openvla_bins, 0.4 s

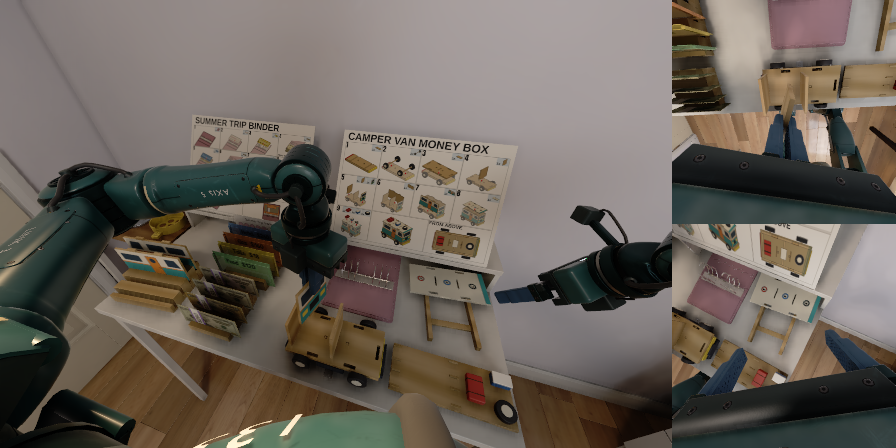R 351 115 444, -19 38 90, 93 -22 29, 110. L -43 105 424, -2 79 61, 84 35 -42, 5. Base. Head 16 39. Camera 567, 0 -78 -62

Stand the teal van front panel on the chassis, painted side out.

128 128 128 128 128 128 254 200 133 111 130 94 101 0 128 128 128 128 128
